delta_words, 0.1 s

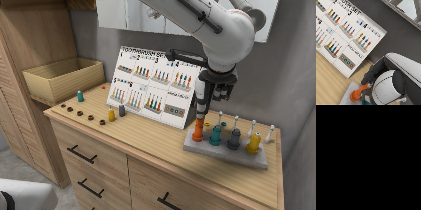R 147 302 500, -4 100 4, 32 -3 95, 13, tips 21 48 177, 35 79 179, 8 85 178, -15 61 80, -31 59 72. Camera 455, 1 49 87, 100 -2 0

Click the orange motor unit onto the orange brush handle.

R down 5 close 13t503514496i498492497m500494497r500500500l501500500
